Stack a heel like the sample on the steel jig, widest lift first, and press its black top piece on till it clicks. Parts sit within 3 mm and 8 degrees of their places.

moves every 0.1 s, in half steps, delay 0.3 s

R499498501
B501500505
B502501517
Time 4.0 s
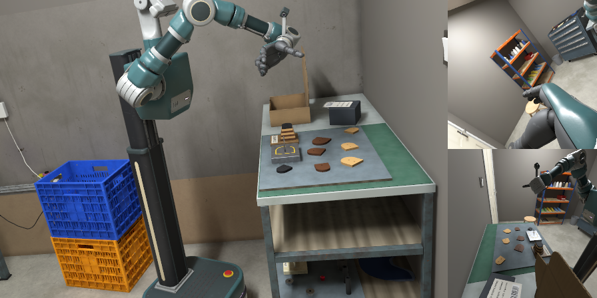C520 R535552572526520406404502473096t515488623i521606624m504606625r487607622l472604602e477509608

B504503534
B505505549
R500500506 B507506561
B508506567
B508506568
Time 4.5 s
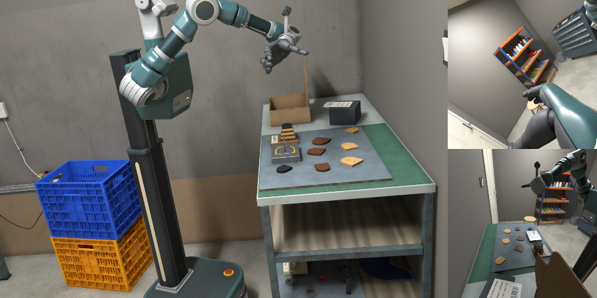C520 R541552580533520408406502467096t515488623i521606624m504606625r487607622l472604602e480509611

B507506564
B506505556
B504504544
B503503529
B501501512
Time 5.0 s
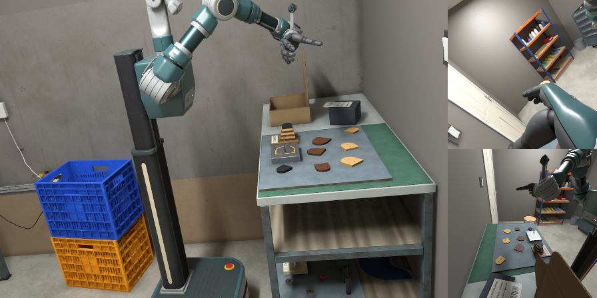C520 R561552614554520418417502445096t515488623i521606624m504606625r487607622l472604602e493509629

hold
hold
hold
hold
hold
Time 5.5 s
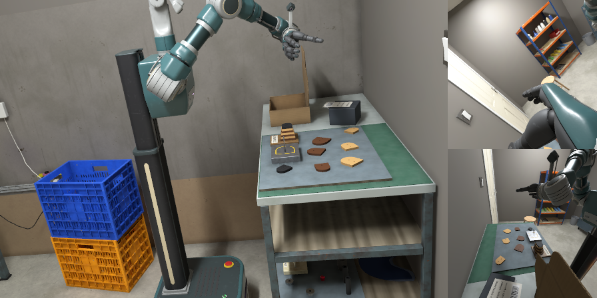C520 R564552625560520423421502439096t515488623i521606624m504606625r487607622l472604602e496509636

hold
Ri501500500r500494501l500499500
Ri502500500m501500500r500467498l502482507
Rm502500500r502438474l505451500
Ri502500500m502500500r502445453l507438474
Rr503469452l505456455
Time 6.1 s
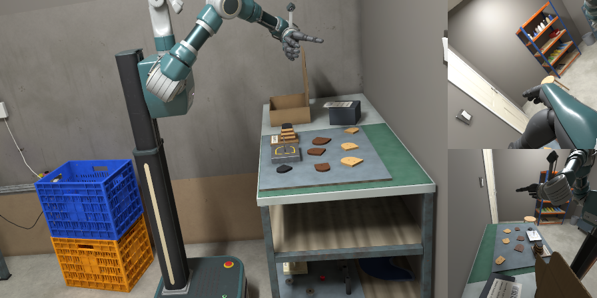C520 R564552625560520423421502439096t515488623i521606624m504606625r487606622l472604602e497509636

Rl503484459
Rr500499491
Rr500500498
R497500500r501500498
R499510496506500503500l500500498
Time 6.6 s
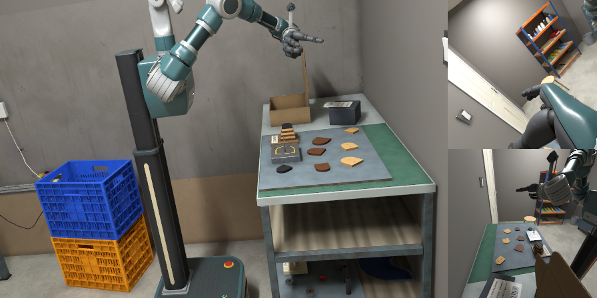C520 R564552625560520423421502439096t515488623i524605624m506606625r490540572l478538567e497509636

R500530486516500510500r500500498e507500484
R500554477529500517500r500501497e508500474
R497578475541500521500r500500498e512500462
R491598477553502523500r500500499e515500447
R481614485565504525500e517502436
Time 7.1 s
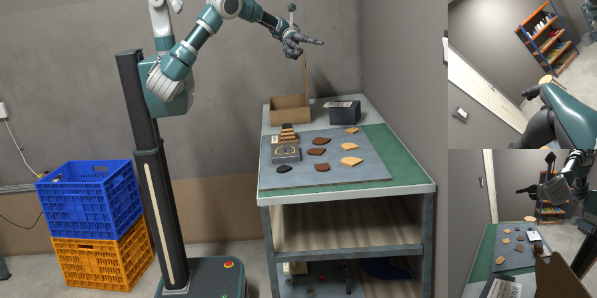C520 R564556623559526424421503439096t515488623i524605624m506606625r490539568l479539560e497509635

R473624499577506524500e516504426
R465624519587510523500e514506419
R461614543594516518500e513510409
R461596563599522513500e510516404
R469572578599530507500e506522400
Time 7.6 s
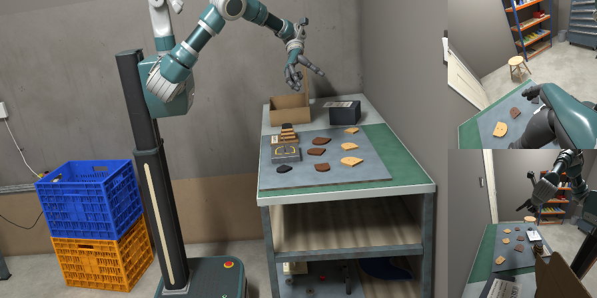C520 R561585620547572450417517447096t515488623i524605624m506606625r490540567l478539559e500508620

R480544584596540501500e501526398
R498516579592550497500e494530397
R516494563585556493500e490534398
R532480542576562493500e485538404
R541474518565566493500e482540410
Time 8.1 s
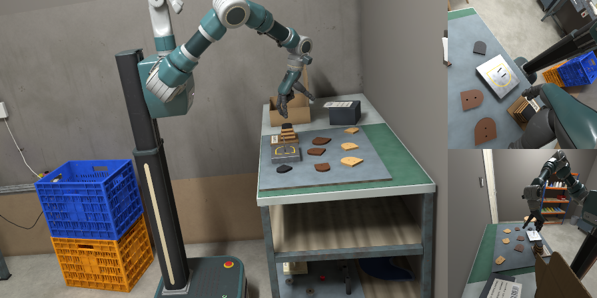C520 R552609639537591518408538496096t515488623i524605624m506606625r490540567l478539559e502512595

R548476494554566496500e478540417
R546480475542564499500e476538427
R539488463533558501500e475536437
R531494457524550504500e477532447
R522502460517542505500e482528458
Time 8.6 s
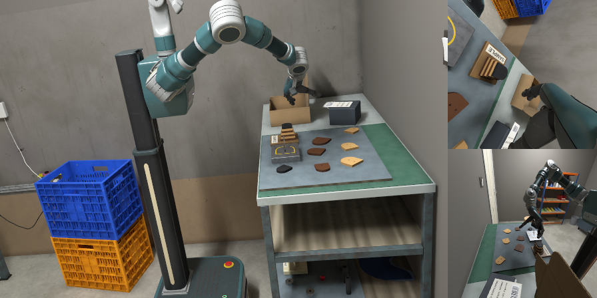C520 R563604648563566541431522569096t515488623i524605624m506606625r490540567l478539559e497521571

R515504467511532503500e485522469
R507504479507520501500
R501500490504510501500
hold
hold
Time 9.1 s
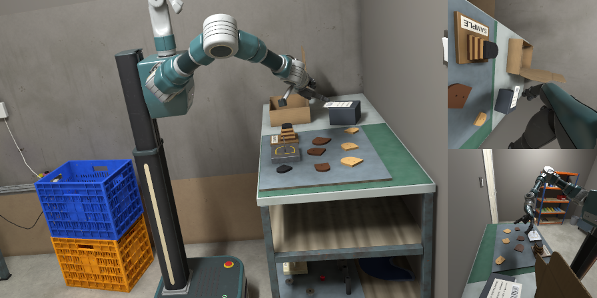C520 R572604636575561523468503595096t515488623i524605624m506606625r490540567l478539559e491528558

hold
hold
hold
R496498504
hold
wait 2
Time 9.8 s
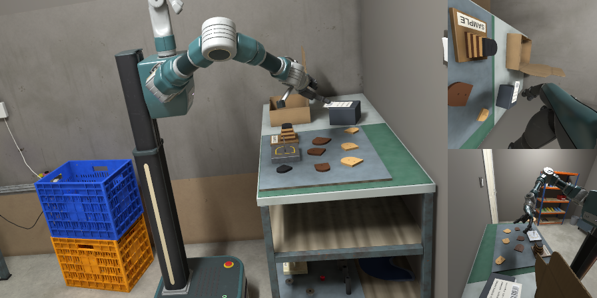C520 R572604635576562521473501596096t515488623i524605624m506606625r490540567l478539559e490529556

hold
R503498503499502499500
R511498503496504496500
R520498503496508493500
R527498501496512490500
R535496498491516489500
R542496497488518486500
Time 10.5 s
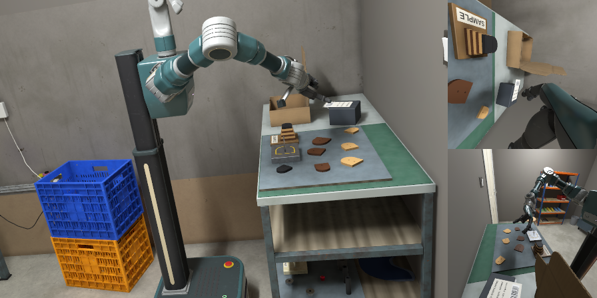C520 R574603635578560518475503597096t515488623i524605624m506606625r490540567l478539559e491529557

R542500497486520486500
R542504491483524489500e523516514
R539506485477526492500e524522512
R532514481473526496500e526526514
R525518477469526500500e526528517
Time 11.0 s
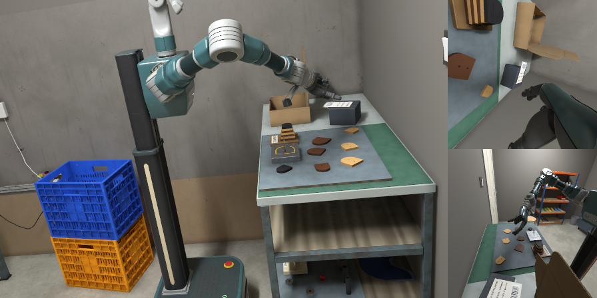C520 R585603633585552499492515599096t515488623i524605624m506606625r490540567l478539559e495532559

R515522467465526508500e524528515
R504528453459526513500e521528512
R491530444455522520500e520530511
R482528452457516530500e521536512
R481516488468504533500e524546515
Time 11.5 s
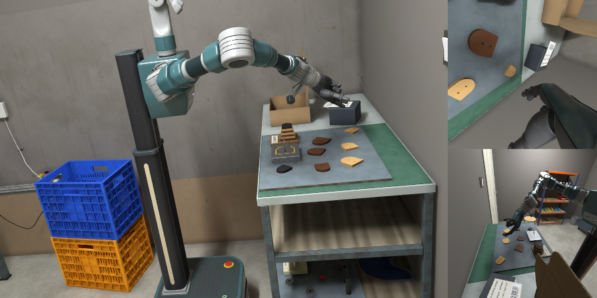C520 R592608624580548464514542589096t515488623i524605624m506606625r490540567l478539559e501538563

R483504526482492533500e527558518
R484498543493484533500e524564515
R481498546500480534500e523562519
R475500540505476535500e519560518
R471500536508474535500e516562518
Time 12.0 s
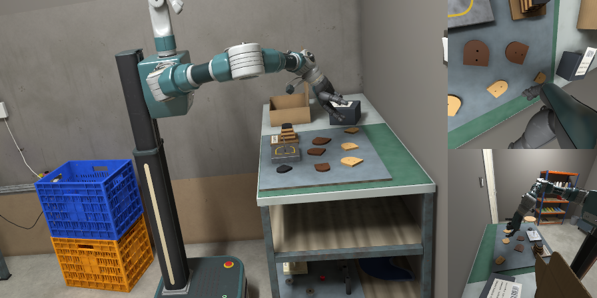C520 R588613619564556447501569573096t515488623i524605624m506606625r490540567l478539559e507549567

R469498529512472534500
R469500526515470534500
R471498522516470529500
R471498519519470527500
R472496515520472522500
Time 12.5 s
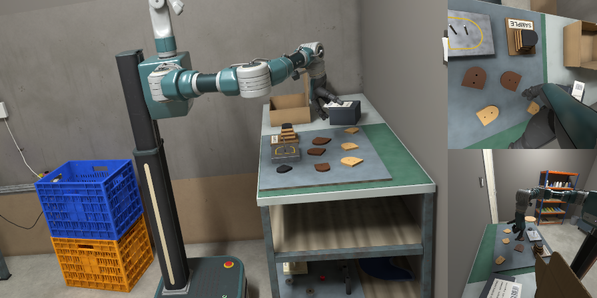C520 R580614629553579467461556573096t515488623i524605624m506606625r490540567l478539559e511564571

R475498509520476520500e502600521
R479498505519480515500e502598521
R482506502516482513500e497562514
R486500503511486508500e500524508
R490496504506492506500e502510507
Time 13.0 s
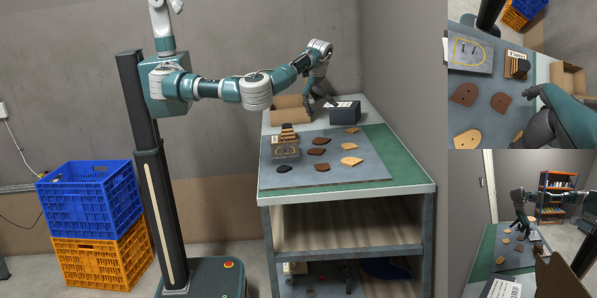C520 R572614635539592496433532567096t515488623i524605624m506606625r490540567l478539559e512573572

R494498503e501504504
R497500503500500500500e500504503
hold
hold
hold
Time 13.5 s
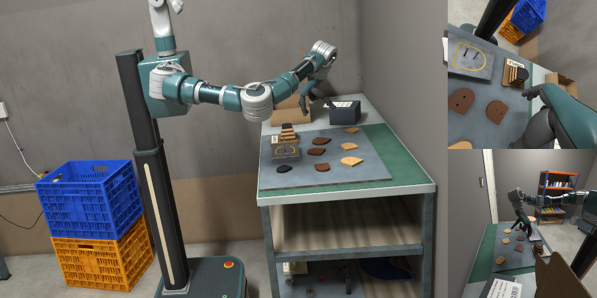C520 R570614635533594506425522563096t515488623i524605624m506606625r490540567l478539559e512582574

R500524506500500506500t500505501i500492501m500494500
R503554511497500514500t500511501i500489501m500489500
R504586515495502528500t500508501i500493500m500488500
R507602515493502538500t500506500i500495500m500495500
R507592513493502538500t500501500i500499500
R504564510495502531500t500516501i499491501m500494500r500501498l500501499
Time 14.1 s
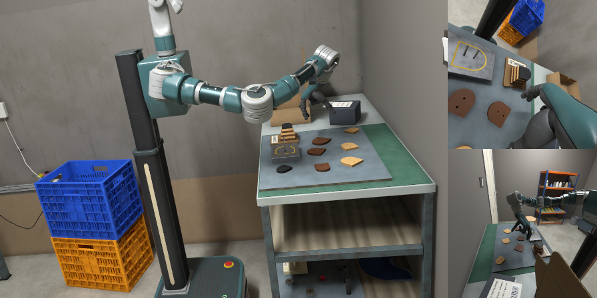C520 R570620636528596506424519563091t515493624i524598625m506601625r490540567l478539559e512584577

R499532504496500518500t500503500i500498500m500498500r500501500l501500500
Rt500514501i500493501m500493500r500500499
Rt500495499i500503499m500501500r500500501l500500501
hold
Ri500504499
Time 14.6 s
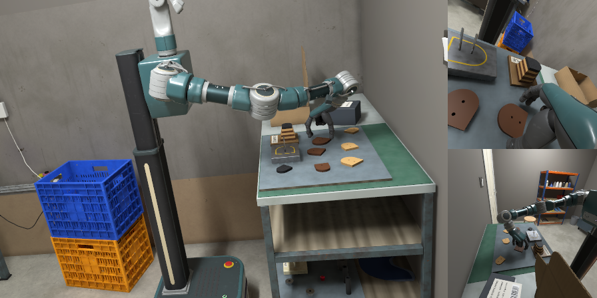C520 R571640639499600501422498563069t515506625i523589626m506591625r490540566l479539559e518588597

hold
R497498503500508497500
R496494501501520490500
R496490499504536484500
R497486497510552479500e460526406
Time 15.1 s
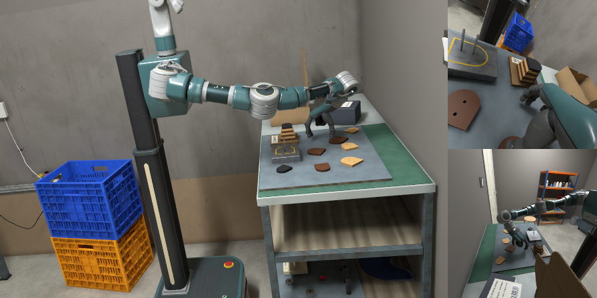C520 R571640638499600501422499563075t515502624i524592625m506592625r490540567l478539560e518588597

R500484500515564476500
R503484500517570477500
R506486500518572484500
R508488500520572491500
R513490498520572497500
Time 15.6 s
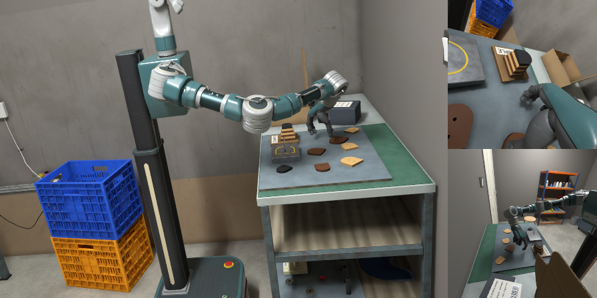C520 R572638638515599504452504588076t515502624i524592625m506592625r490540567l478539560e509594577

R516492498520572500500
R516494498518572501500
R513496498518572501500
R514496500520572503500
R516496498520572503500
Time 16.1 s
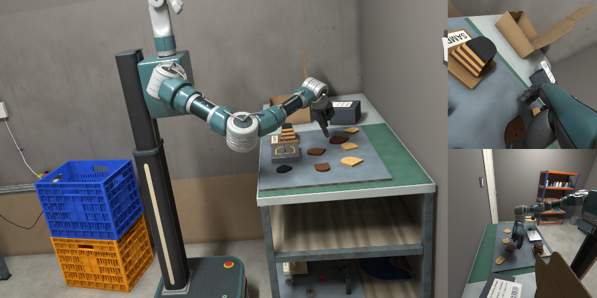C520 R575635637525597505519490598076t515502624i524592625m506592625r490540567l478539560e496601563

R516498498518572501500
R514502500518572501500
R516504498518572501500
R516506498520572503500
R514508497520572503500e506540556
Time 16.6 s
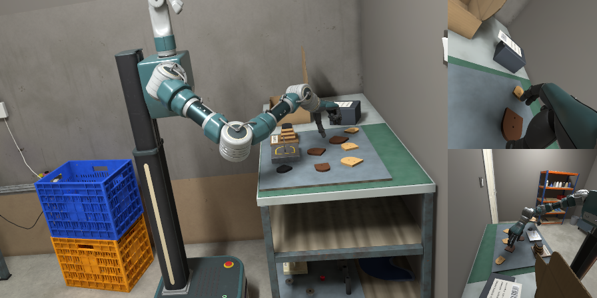C520 R580634636526597504575477562076t515502624i524592625m506592625r490540567l478539560e491608562

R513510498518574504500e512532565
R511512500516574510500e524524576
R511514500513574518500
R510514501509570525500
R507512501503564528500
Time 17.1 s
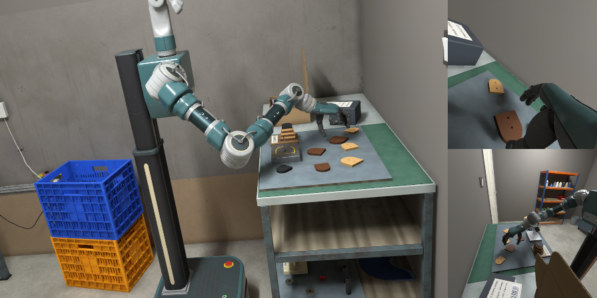C520 R584636635526596505597474496076t515502624i524592625m506592625r490540567l478539560e492620576

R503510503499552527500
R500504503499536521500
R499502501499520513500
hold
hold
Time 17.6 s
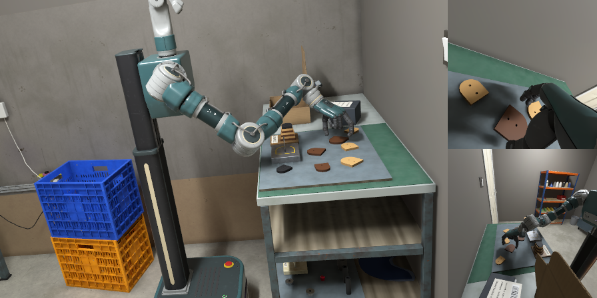C520 R586640634507600501579495439076t515502624i524592625m506592625r490540567l478539560e502619598

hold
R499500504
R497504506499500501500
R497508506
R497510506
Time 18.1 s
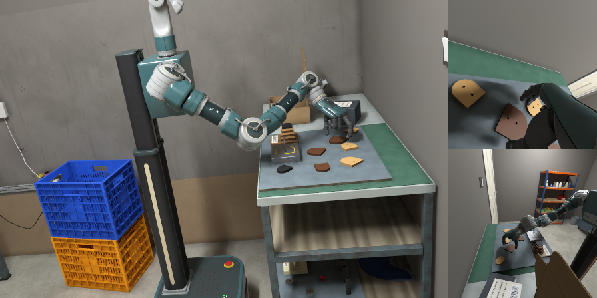C520 R586640634501600500574499432076t515502624i524592625m506592625r490540567l478539560e504617602

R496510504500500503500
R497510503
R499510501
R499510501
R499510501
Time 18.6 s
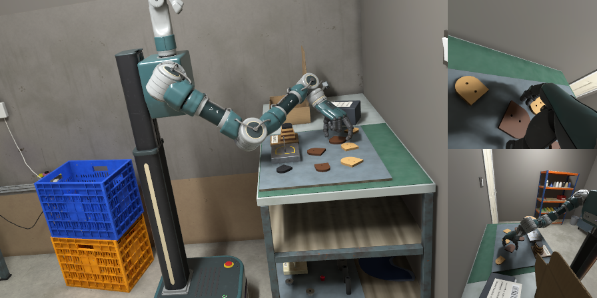C520 R586643635499600500574501432076t515502624i524592625m506592625r490540567l478539560e504617603

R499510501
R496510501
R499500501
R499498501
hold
